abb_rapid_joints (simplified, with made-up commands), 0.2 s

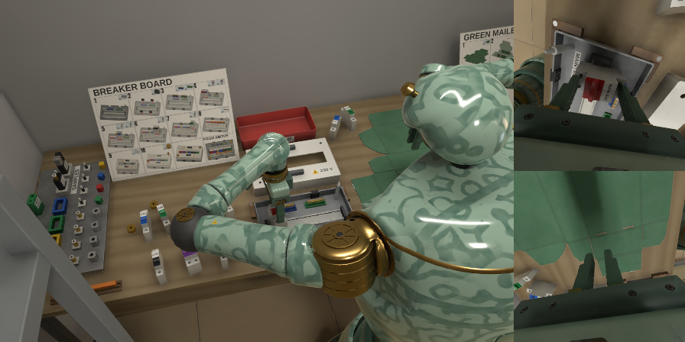R joints 96 65 -86 136 -127 112 -38, 361 -251 953, 0 0 -100, -95 32 0, 18. L joints 81 42 -83 114 123 -118 6, 409 177 872, -16 5 -99, 95 -25 -17, 64. Torso joints 281. Base. Camera -158 508 1761, 60 -30 -74, -49 -87 -5
T_ROB_R: MoveAbsJ [96.2,65.3,-85.5,135.9,-126.6,112.1,-37.5], v10, fine, tool0;
T_ROB_R: g_MoveTo 17.7;
T_ROB_L: MoveAbsJ [81.2,42.0,-83.0,113.6,122.9,-118.3,6.3], v10, fine, tool0;
T_ROB_L: g_MoveTo 63.7;
Set_torso [280.7];
Set_base [0.0,0.0,0.0];

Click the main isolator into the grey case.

T_ROB_L: MoveAbsJ [81.2,42.0,-83.0,113.5,122.8,-118.3,6.2], v10, fine, tool0;
T_ROB_L: g_MoveTo 33.7;
Set_base [0.0,0.1,0.0];
